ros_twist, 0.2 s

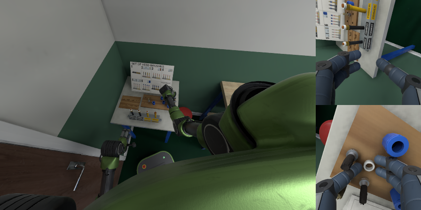R 562 -352 29, 0 0 -100, -5 100 0, 21, tips 0 -19 146, 12 18 147, -12 19 147. L 350 92 194, 67 -33 -66, -60 29 -75, 26, tips 0 22 145, 12 -21 147, -12 -21 147. Base. Head -22 60. Camera 94 -26 924, 46 -19 -87, -38 -92 0

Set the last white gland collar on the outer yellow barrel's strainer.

right_twist: {linear: {x: 0.000, y: 0.000, z: 0.000}, angular: {x: 0.00, y: 0.00, z: 0.00}}
right_gripper: {position: 0.021}
right_thumb: {thumb_x: 0.000, thumb_y: -0.008, thumb_z: -0.001}
right_index: {index_x: 0.000, index_y: 0.000, index_z: 0.000}
right_middle: {middle_x: 0.000, middle_y: 0.000, middle_z: 0.000}
left_twist: {linear: {x: 0.000, y: 0.000, z: 0.000}, angular: {x: 0.00, y: 0.00, z: 0.00}}
left_gripper: {position: 0.026}
left_thumb: {thumb_x: 0.000, thumb_y: 0.000, thumb_z: 0.000}
left_index: {index_x: 0.000, index_y: 0.000, index_z: 0.000}
left_middle: {middle_x: 0.000, middle_y: 0.000, middle_z: 0.000}
cmd_vel: {linear: {x: 0.000, y: 0.000}, angular: {z: 0.00}}
head: {pan: 0.00, tilt: 0.00}
